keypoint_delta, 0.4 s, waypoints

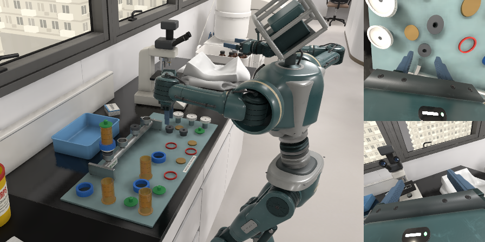R 273 467 1845, -81 1 58, 58 -1 81, 110. L -38 735 1473, 1 100 1, -22 1 -97, 55. Base. Camera 1662, 1 45 89, 100 -3 0

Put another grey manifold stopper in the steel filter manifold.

R500500500 L503539499
